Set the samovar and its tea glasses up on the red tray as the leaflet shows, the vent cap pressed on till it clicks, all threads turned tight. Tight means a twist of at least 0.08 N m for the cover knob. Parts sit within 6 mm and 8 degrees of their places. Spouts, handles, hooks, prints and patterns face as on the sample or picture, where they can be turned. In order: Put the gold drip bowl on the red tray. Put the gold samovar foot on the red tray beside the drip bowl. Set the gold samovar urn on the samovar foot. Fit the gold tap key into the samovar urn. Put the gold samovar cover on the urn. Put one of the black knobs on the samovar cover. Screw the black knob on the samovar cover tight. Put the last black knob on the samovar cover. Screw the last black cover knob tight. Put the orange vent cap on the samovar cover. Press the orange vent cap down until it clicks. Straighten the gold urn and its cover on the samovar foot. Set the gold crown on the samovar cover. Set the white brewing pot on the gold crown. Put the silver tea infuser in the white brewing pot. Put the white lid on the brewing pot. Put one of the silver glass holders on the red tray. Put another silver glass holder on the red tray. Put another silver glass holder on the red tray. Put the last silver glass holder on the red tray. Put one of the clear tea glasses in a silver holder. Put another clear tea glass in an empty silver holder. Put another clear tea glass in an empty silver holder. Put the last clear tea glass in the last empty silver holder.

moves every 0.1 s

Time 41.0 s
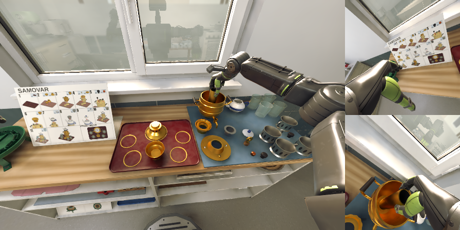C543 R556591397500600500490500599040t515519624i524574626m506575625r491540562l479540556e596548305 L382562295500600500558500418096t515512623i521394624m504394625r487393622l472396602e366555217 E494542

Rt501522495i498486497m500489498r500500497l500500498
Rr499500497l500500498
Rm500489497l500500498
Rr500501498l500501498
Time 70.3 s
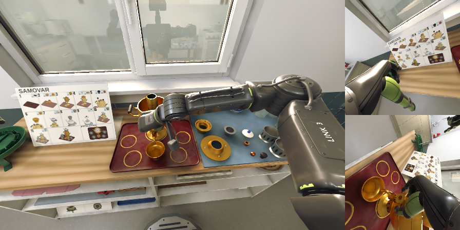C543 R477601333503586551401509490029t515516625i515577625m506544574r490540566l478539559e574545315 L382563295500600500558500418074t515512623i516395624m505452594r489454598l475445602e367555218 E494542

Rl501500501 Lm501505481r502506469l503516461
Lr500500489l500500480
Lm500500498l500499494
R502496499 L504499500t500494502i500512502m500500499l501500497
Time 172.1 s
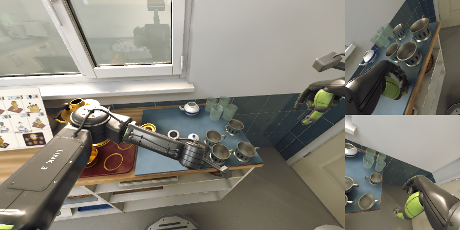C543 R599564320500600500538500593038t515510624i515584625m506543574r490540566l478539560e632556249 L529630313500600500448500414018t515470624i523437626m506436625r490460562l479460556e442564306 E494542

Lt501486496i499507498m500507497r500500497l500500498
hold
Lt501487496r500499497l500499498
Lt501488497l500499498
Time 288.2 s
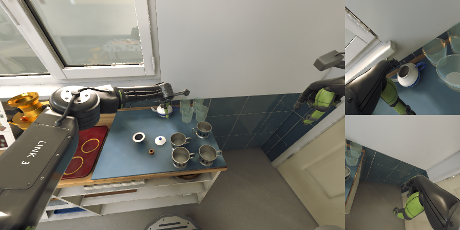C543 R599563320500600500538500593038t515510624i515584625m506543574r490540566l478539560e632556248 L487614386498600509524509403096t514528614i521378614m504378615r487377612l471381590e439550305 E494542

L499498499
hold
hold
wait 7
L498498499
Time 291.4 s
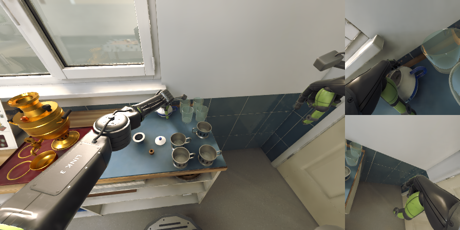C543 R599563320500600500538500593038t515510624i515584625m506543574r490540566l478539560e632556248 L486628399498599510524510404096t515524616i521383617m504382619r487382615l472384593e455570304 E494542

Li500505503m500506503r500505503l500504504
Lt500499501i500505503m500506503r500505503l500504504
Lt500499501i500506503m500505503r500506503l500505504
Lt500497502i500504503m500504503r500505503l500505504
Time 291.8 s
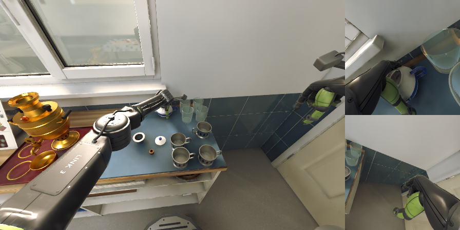C543 R599563320500600500538500593038t515510624i515584625m506543574r490540566l478539560e632556248 L486628399498599510524510404096t515522618i521389621m504389623r487389619l472389598e455570304 E494542

Lt500496503i500504503m500505503r500504503l500504503
Lt500496502i500506503m500505502r500504502l500504503
Lt500494503i500504502m500506501r500505501l500507504
L499499498t500494503i500502501m500505500r500506500
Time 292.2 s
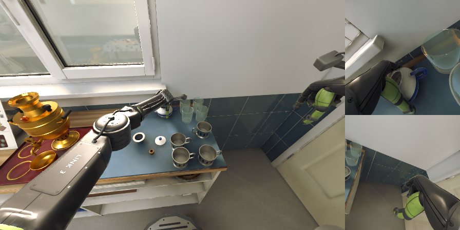C543 R599563320500600500538500593038t515510624i515584625m506543574r490540566l478539560e632556248 L486628399498599510524510404096t515516621i521393624m504396625r488395621l472397603e455570304 E494542

Lm500505500r500506500
Lt500496502m500505500r500506500l500499500
Lt501492503i500505502m500502501r500503500l500503502
Lt501479505i500512504m500505501
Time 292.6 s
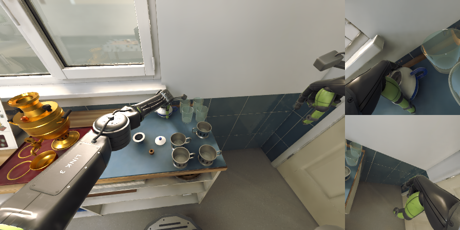C543 R599563320500600500538500593038t515510624i515584625m506543574r490540566l478539560e632556249 L486628399498599510524510404096t515515622i521394624m504397625r488401621l472399604e455570304 E494542

Lt501466505i499517505m500509501
Lt500466504i499518504m500511500r500505501
Li499519504r500506501
Lr500505501
Lr500502500
hold
E502500
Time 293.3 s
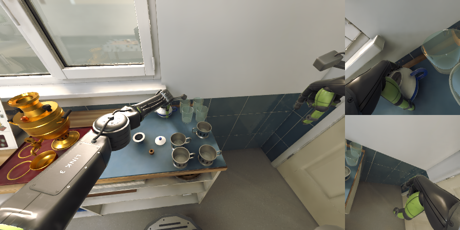C543 R599563320500600500538500593038t515510624i515584625m506543574r490540566l478539560e632556249 L486628399498599511524511404096t515512623i521395624m504399625r487402622l472401605e455570304 E494542

E518501
E545502
E569503
E576503
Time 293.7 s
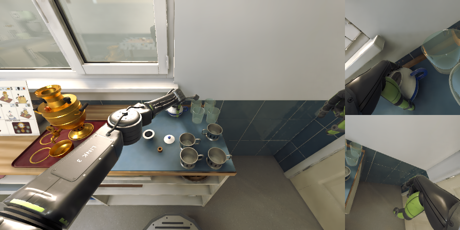C543 R612563305500600500551500586038t515510624i515584625m506543574r490540566l478539560e634556229 L511628400499599511510511401096t515512623i521395624m504399625r487402622l472401605e467570310 E503543

E558502
hold
hold
hold
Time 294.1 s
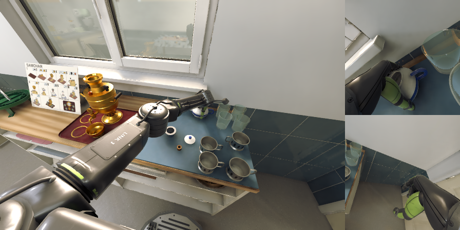C543 R625563281500600500567500575038t515510624i515584625m506543574r490540566l478539560e631556203 L544628394502599511491511401096t515512623i521395624m504399625r487402622l472401605e483570315 E514543

hold
hold
hold
L497493491499500501500
L494483484e473493513
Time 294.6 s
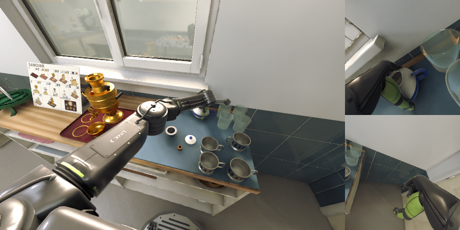C543 R625563281500600500567500574038t515510624i515584625m506543574r490540566l478539560e631556202 L544627392501600510490510401096t515512623i521396625m504399625r487402622l472401605e481569316 E514543

L486470480t499468504i499517504r501501500e460487518
L478460477e454481518
L466457481e450477516
L456459489e446477511
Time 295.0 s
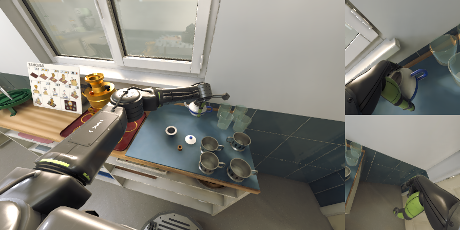C543 R625563280500600500567500574038t515510624i515584625m506543574r490540566l478539560e631556202 L534612383501599511490511401096t513512623i521396625m504399625r488402621l472401605e462562323 E514543

L448463497e445479508
L444464501t502468504i499516504e445480502
L443466503e448482498
L444466503e450484494
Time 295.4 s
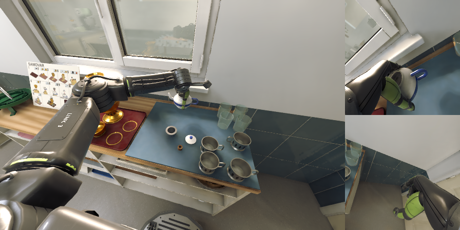C543 R625563280500600500567500574038t515510624i515584625m506543574r490540566l478539560e631556202 L514599383501599510490510401096t514512623i521397625m504399625r488402621l472401605e439554324 E514543

L444466502e452486491
L444468502e454488488
L444467503e456489485
L444467503e459490483
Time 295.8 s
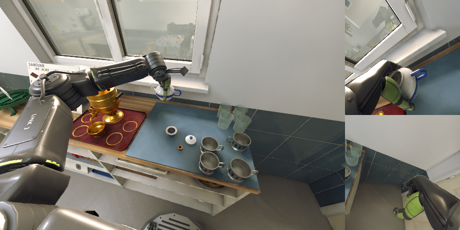C543 R625563280500600500567500574038t515510624i515584625m506543574r490540566l478539560e632556202 L487584384501599510490510401096t514512623i521397625m504399625r488402621l472401605e419548319 E514543

L444468502e463490482
L445468502t503469504i498514503m501509501r500502501
L444468503
L444468503m500510501r500504501
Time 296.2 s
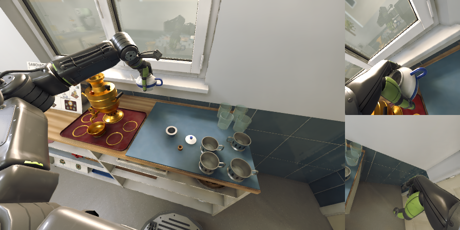C543 R625563281500600500567500574038t515510624i515584625m506543574r490540566l478539560e632556202 L463572385501600510490510401096t516510623i521396625m504398626r487401622l472401605e404545310 E514543

L443469502t500471503i499515503m500512500r501506501
L443470502
L443473502e479494480
L442475502
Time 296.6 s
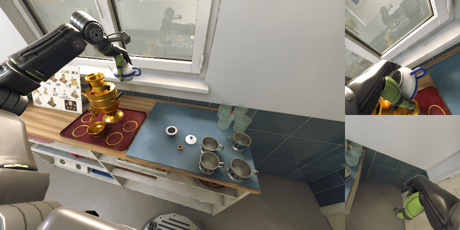C543 R625563281500600500567500574038t515510624i515584625m506543574r490540566l478539560e632556202 L439560386501599510490510401096t516510623i520397625m504398626r487402622l472401605e394544302 E514543

L441478502
L440483502t498472503
L439489502
L442494502
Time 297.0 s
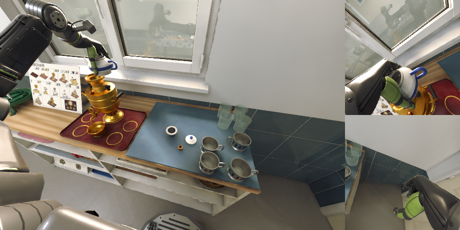C543 R625562281500600500567500574038t515510624i515584625m506543574r490540566l478539560e632556202 L413554387501600510490510401096t516510623i520397625m504398626r487402622l472401605e388544296 E514543

L454501501
L470508501
L486506500t497472503
L496501499
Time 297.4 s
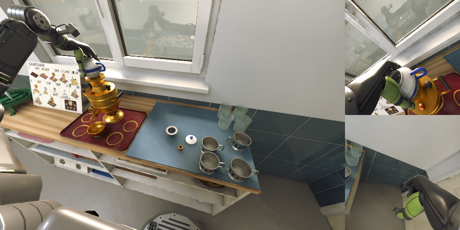C543 R625562281500600500567500574038t515510624i515584625m506543574r490540566l478539560e632556202 L402557387501600510489510401096t515510623i520397625m504398626r487402622l472401605e386546293 E514543

hold
hold
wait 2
L501498499
L502498499
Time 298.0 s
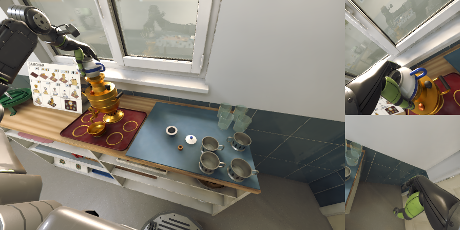C543 R625562281500600500567500574038t515510624i515584625m506543574r490540566l478539560e632556202 L402556387501600510490510401096t514510623i520397625m504398626r487402622l472401605e386546293 E514543

L502498499
hold
hold
L501501500501499500500
L501504501502498500500
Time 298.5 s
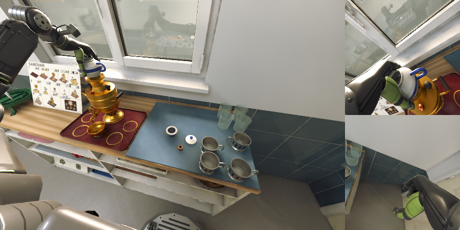C543 R625562281500600500567500574038t515510624i515584625m506543574r490540566l478539560e632556202 L402557387501599510490510401096t514510623i520397625m504398626r487402622l472401605e385546293 E514543

L500506500
L500506499
L500505499
L500503499
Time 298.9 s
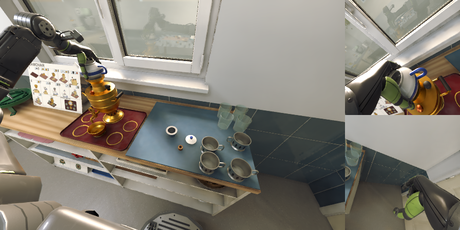C543 R625562281500600500567500574038t515510624i515584625m506543574r490540566l478539560e632556202 L402560388501599512491512401096t514510623i520397625m504398626r487402622l472401605e384548292 E514543

hold
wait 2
Lt499486503i500507502m501506501r500503500
Lt499500500i500501500m500501500r500500501
Lt500502500i500498500m500498500r500498500l500498499
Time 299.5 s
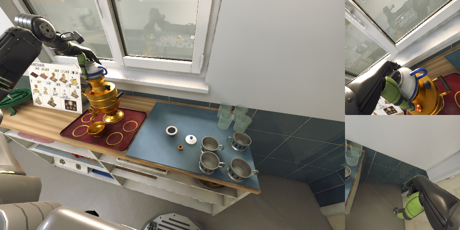C543 R625562281500600500567500574038t515510624i515584625m506543574r490540566l478539560e632556202 L402561388501599512491512401096t514513622i521396625m504397626r487401622l472401605e384548292 E514543

L501497500t500502500i500496499m500496499r500497500l500497498
L501493500500500501500t501506498i500491496m500491496r500488497l500493496e502494502
L501489499t501507496i500489494m500489494r500488496l501493496
L500480499i500493496m500494497l500493496
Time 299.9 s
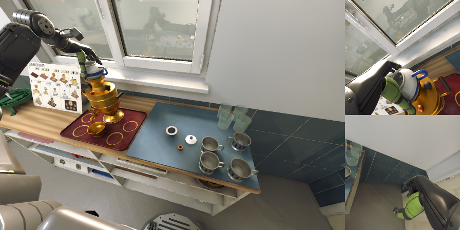C543 R625563281500600500567500574038t515510624i515584625m506543574r490540566l478539560e632556202 L403558388500599511491511401096t515520619i521389622m504387621r487389619l472393601e385546292 E514543

L500473500t500501499i500496498m500499500l500496497
L500470500
L500473499t500498500l500497498
L500483499t500499500i501497498l500498498
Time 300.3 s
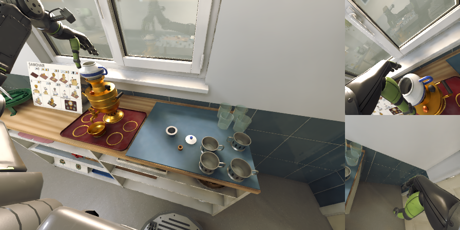C543 R625563281500600500567500574038t515510624i515584625m506543574r490540566l478539560e632556202 L403546388500599512491512401096t515519620i521389622m504387622r487387618l472391599e388542296 E514543

Ll499497498
Ll500499499
hold
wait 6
Lt501498501i501498499m500501501r500508502l500502501
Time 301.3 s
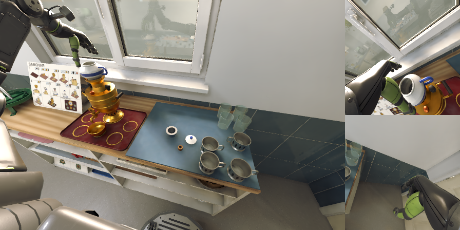C543 R625563281500600500567500574038t515510624i515584625m506543574r490540566l478539560e632556202 L402546388500599512491511401096t515519620i521390622m504387622r487388618l472390598e389541296 E514543

Lt500496502i502501501m501503502r500540499l500518508
Lt500494503i502503502m502505503r502567474l505555502
Lt500495502i502503501m502505502r503556453l507566474
Li501503501r503527453l505545456
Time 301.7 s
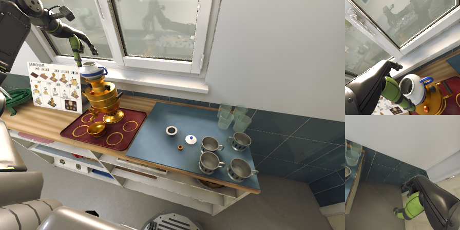C543 R625563281500600500567500574038t515510624i515584625m506543574r490540566l478539560e632556202 L402546388500599512491511401096t515512623i524395625m506392625r490458583l478456587e389541296 E514543

Ll502515463
Ll501501486
Lr500500497l501500495
L502500498t500489501i500507500m500510500
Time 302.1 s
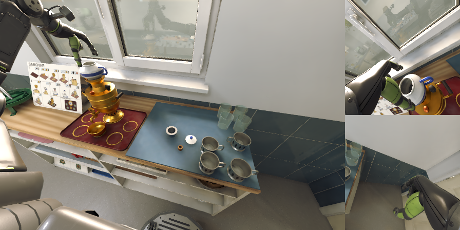C543 R625563281500600500567500574038t515510624i515584625m506543574r490540566l478539560e632556202 L403546388500599512491512401096t515511623i524397625m506394625r490460567l479461561e389541296 E514543

L511503495i500510500m500513500r500500499
L523506490499500500500t500491501m500512500l500500499
L535511485499501500500t500495501
L544516482499503500500i500501500e494505494
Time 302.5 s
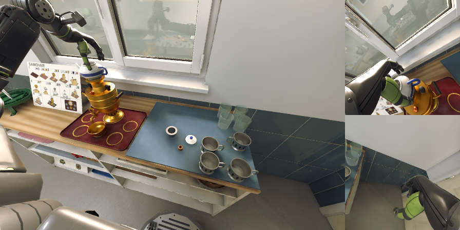C543 R625563281500600500567500574038t515510624i515584625m506543574r490540566l478539560e632556202 L414550383500599511490511401077t515500624i524407625m506407625r490460566l479461560e387543295 E514543

L548521481498504500500e496504496
L549524480498504500500
L548528481498505500500
L547531481498505499500
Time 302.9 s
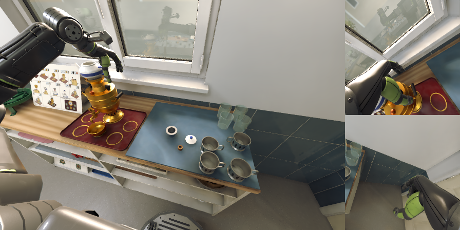C543 R625563281500600500567500574038t515510624i515584625m506543574r490540566l478539560e632556202 L435561375500600508484508402076t515498625i524408625m506408625r490460566l479461560e386545294 E514543

L545533482498505499500
L543535482498504500500
L543537483498504500500e507504509
L542537483498505500500
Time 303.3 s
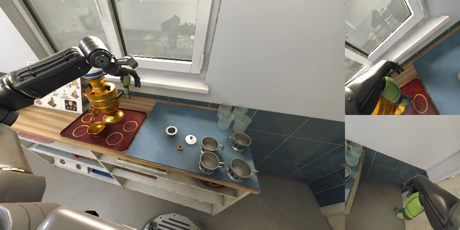C543 R625563281500600500567500574038t515510624i515584625m506543574r490540566l478539560e632556202 L454577368500600506478506403076t515498625i524408625m506408625r490460566l479461560e388549297 E514543

L542538483498505500500
L542539483498505500500
L541538483498504500500
L541538483498504500500
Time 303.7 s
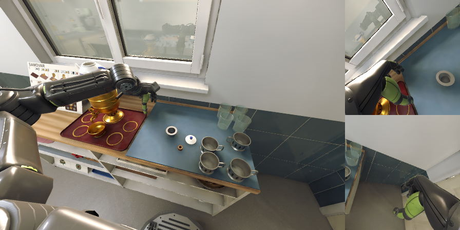C543 R625563281500600500567500574038t515510624i515584625m506543574r490540566l478539560e632556202 L472594361500600503471502404076t515498625i524408625m506408625r490460566l479461560e394553304 E514543

L541537483498505500500e523509519
L541537483498505500500e527510520
Re500500501 L540537483499504500500e529513519
L537536485499503500500
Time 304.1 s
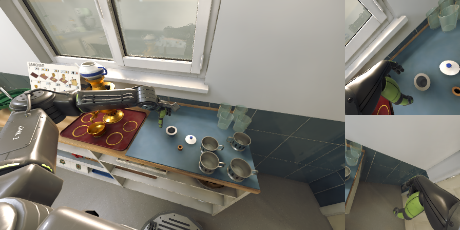C543 R625563281500600500567500574038t515510624i515584625m506543574r490540566l478539560e632556202 L490610354499600500465500406076t515498625i524408625m506408625r490460566l479461560e405557312 E514543

L528532488
L517525492
L507513496
hold
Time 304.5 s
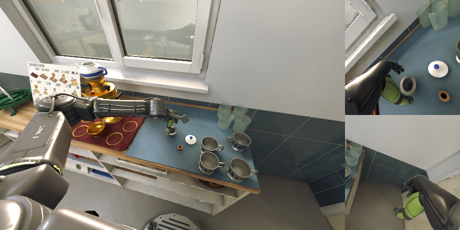C543 R625563281500600500567500574038t515510624i515584625m506543574r490540566l478539560e631556202 L497619352499600500464499407076t515498625i524408625m506408625r490460566l479461560e412563316 E514543

hold
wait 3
L498498499
hold
L498499500
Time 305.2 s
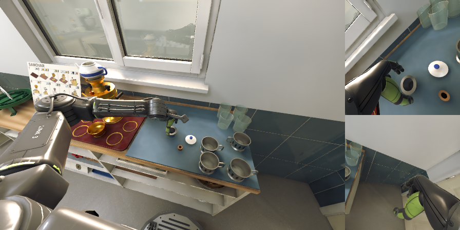C543 R625563281500600500567500574038t515510624i515584625m506543574r490540566l478539560e632556202 L497619352499600500464500407076t515498625i524408625m506408625r490460566l479461560e412563316 E514543

hold
hold
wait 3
L499507499t500491500i500505500m500505501
L500514499500501499500
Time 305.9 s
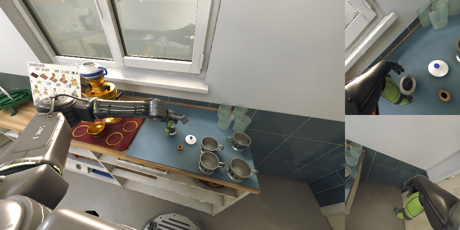C543 R625563281500600500567500574038t515510624i515584625m506543574r490540566l478539560e632556202 L497621352499600500464499407068t515494625i523411625m506410625r490460566l479461560e412564316 E514543

L500515499t500497499i500505500m500505500
L499511499t500498500i500505500m500505500
L499506499t500501500i500501500m500501500
Lt500496500i500502500m500502500r500500498l500499498
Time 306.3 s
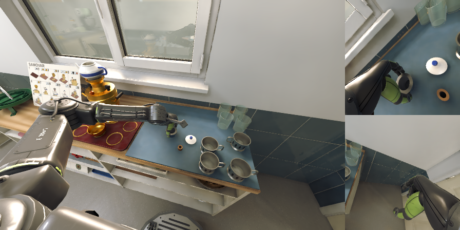C543 R625563281500600500567500574038t515510624i515584625m506543574r490540566l478539560e632556202 L497626352500600500463500407061t515491625i523415625m506415626r490460566l479461560e412567316 E514543

Lt500499500r500500499l500500499
Lt500497500i500503500m500503500r500500498l500500498
Lt500497500r500500498l500500498
Lt500496500i500502500r500500497
Li500502500m500502500l501499498
Lt500496500r500499498
hold
Lm500503499l500500499
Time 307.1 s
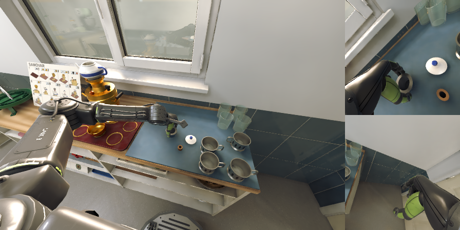C543 R625563281500600500567500574038t515510624i515584625m506543574r490540566l478539560e632556202 L497626352500600500464500407058t515489625i524417625m506416626r490459561l479460556e412567316 E514543

L498498500
L494490501
L488479502500499500500e489487496
L477468503500497500500e482481492
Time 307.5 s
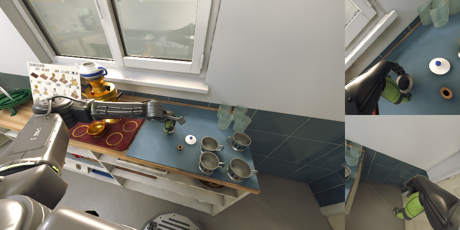C543 R625563281500600500567500574038t515510624i515584625m506543574r490540566l478539560e631556202 L493620352500600500465500406058t515490625i524417625m506417625r490459561l479460555e410565315 E514543

L466461505500496500500e474480486
L459458506500493500500e469481482
L456454507500491500500e470480479
L456454507500491500500e472483478
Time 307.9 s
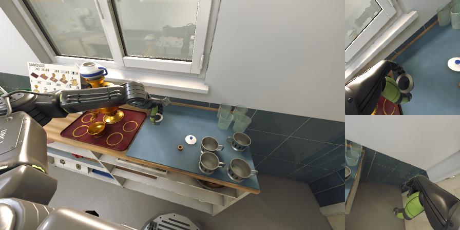C543 R625563281500600500567500574038t515510624i515584625m506543574r490540566l478539560e632556202 L476602355500600500475500403058t515490625i524417625m506417625r490459561l479460555e398556307 E514543

L456454507500491500500e476483478
L456455507500490500500
L456453507500490500500
L456453507500490501500m500502500
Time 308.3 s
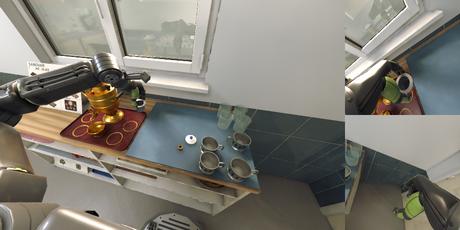C543 R625563281500600500567500574038t515510624i515584625m506543574r490540566l478539560e632556202 L457582357501600500489500401058t515490625i524417625m506417625r490459561l479460555e389550298 E514543

L456454507500491501500
L456455507500491500500
L456454508500490500500
L456454509500490501500
